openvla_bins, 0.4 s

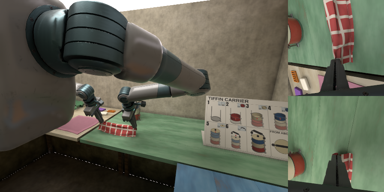R -60 191 837, 13 76 64, -26 65 -71, 2. L -297 171 908, 13 76 64, -27 65 -71, 3. Base. Camera 437, 2 -98 -22

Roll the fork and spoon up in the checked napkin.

127 135 127 165 131 117 9 129 136 126 165 131 116 9 128 128 128
